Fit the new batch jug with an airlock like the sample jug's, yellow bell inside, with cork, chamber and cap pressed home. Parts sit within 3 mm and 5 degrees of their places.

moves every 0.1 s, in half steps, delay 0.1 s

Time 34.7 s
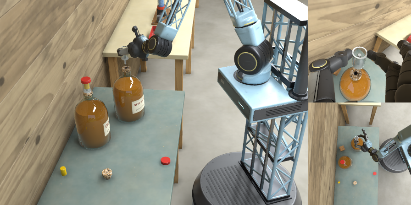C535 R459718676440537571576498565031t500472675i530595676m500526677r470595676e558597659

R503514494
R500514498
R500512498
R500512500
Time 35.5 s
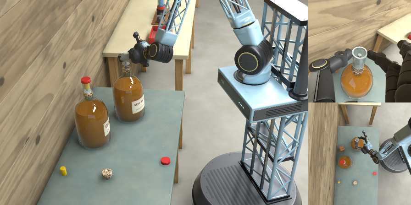C535 R460724673440537571576498565031t500472675i530595676m500526677r470595676e551601661

R500522500
R500522500
R500514500
hold
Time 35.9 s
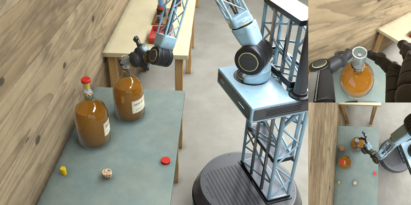C535 R460729673440537571576498565031t500472675i530595676m500526677r470595676e546604663

hold
hold
Rt500523492i500503498m500466485r500504498
R500506502t500536483i500504498m500448469
R500508502t500541479i500502499m500443462r500502499
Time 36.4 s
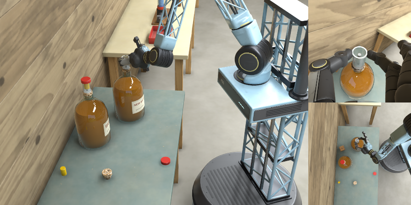C535 R460729673440537571576498565030t500472675i530596675m500525677r470596675e545604663

R500510502i500499501m500442462r500499500
R500514502r500498501
R500516502t500541479i500497501r500498501
R500518502i500498501e485512513
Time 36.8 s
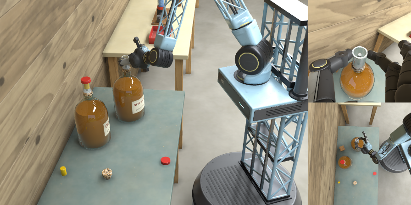C535 R460729673440537571576499565029t500473674i530597675m500525676r470596675e544604663

R500520504
hold
hold
R502514502
R502510502t500532486m500453475r500499500
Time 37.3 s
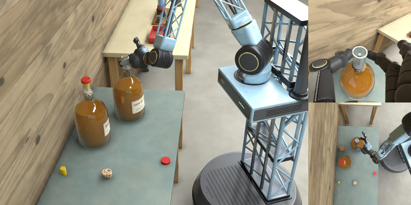C535 R460730673440536571576498565029t500473674i530595676m500525676r470595676e543605664

R502506502t500511496m500482494
R504500502t500499500m500499500r500501500
R502492502m500500501r500501500
R502482502m500501500
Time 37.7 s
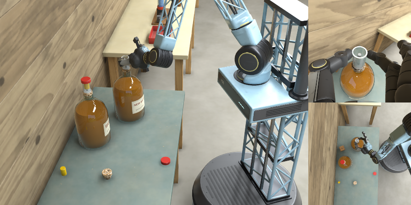C535 R460729673440537571576498565031t500472675i530595676m500526677r470595676e545605664

R500470498t500501500
R499466490t500499499m500502499
R490468463498498500500t500495500i500510495m500506500r500509495
R478472434496496498500t500494501i500519490m500507501r500517491
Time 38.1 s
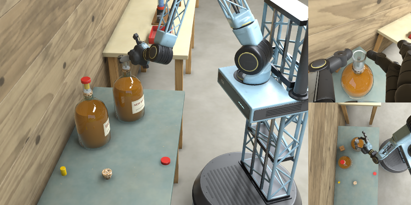C535 R460724672440537571576498565033t500471675i530595676m500527677r470596676e550601661

R469482411496494496500t500494501i500523486r500517490e492500479
R464494401495492494500t500500501i500521485m500499501r500521485e472512483
R462506397495490494500t500503500m500494499e456520484
R460512395495490494500t500518495i500505496m500473491r500506496e448524483
